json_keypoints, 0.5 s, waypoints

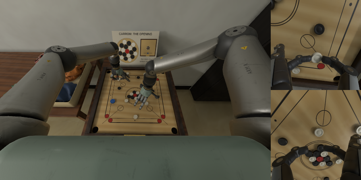R 457 -77 48, -2 2 -100, -79 62 3, 37, tips 0 -28 129, 23 98 134, 0 26 130, -23 101 130. L 648 146 40, 1 0 -100, -8 100 0, 24, tips 0 23 129, 23 -90 140, 0 -18 130, -23 -89 140. Base. Head 0 57. Camera 126 0 678, 54 0 -84, 0 -100 0
{"right": {"points": [459.5, -80.1, 168.0, 479.2, -94.9, 47.2, 434.4, -59.8, 49.0], "thumb": [0.0, -28.4, 129.0], "index": [23.0, 97.5, 133.6], "middle": [0.0, 26.3, 130.3], "ring": [-23.0, 100.8, 130.4]}, "left": {"points": [647.2, 146.7, 160.0, 646.7, 168.3, 40.0, 650.2, 124.5, 40.1], "thumb": [0.0, 23.2, 128.9], "index": [23.0, -89.5, 139.5], "middle": [0.0, -18.4, 129.8], "ring": [-23.0, -89.1, 139.8]}, "base": [0.0, 0.0, 0.000], "head": [0.000, 0.996]}

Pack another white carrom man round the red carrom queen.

{"right": {"points": [453.7, -101.6, 174.0, 478.6, -116.0, 54.1, 429.5, -87.2, 54.0], "thumb": [0.0, -27.9, 129.0], "index": [23.0, 99.6, 132.3], "middle": [0.0, 26.4, 130.2], "ring": [-23.0, 102.5, 129.5]}, "left": {"points": [558.3, 94.7, 166.9, 554.4, 102.9, 46.4, 570.2, 78.5, 47.7], "thumb": [0.0, 17.1, 126.1], "index": [23.0, -83.4, 143.3], "middle": [0.0, -11.2, 127.3], "ring": [-23.0, -82.6, 142.8]}, "base": [0.0, 0.1, 0.000]}
